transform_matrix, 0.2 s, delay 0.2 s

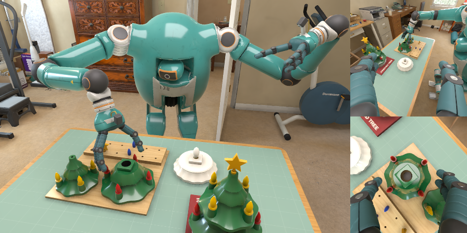R 566 -193 114, 35 27 -90, 62 -78 1, 116, tips 0 -67 146, 12 66 147, -12 66 147. L 428 290 365, 19 -89 -40, -98 -19 -4, 126, tips 0 75 145, 12 -74 147, -12 -74 147. Base. Camera 1129 -82 553, -87 8 -48, 8 100 1
right matrix: 0.700 0.620 0.353 0.566 0.557 -0.785 0.272 -0.193 0.446 0.007 -0.895 0.114; gripper: 0.116; thumb: 0.000 -0.067 0.146; index: 0.012 0.066 0.147; middle: -0.012 0.066 0.147
left matrix: 0.040 -0.981 0.188 0.428 -0.405 -0.187 -0.895 0.290 0.913 -0.040 -0.405 0.365; gripper: 0.126; thumb: 0.000 0.075 0.145; index: 0.012 -0.074 0.147; middle: -0.012 -0.074 0.147
base: 0.000 0.000 0.000

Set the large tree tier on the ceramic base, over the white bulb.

right matrix: 0.703 0.588 0.401 0.567 0.512 -0.809 0.289 -0.187 0.494 0.003 -0.869 0.114; index: 0.012 0.067 0.147; middle: -0.012 0.065 0.146
left matrix: 0.039 -0.981 0.188 0.428 -0.405 -0.187 -0.895 0.290 0.913 -0.041 -0.405 0.365
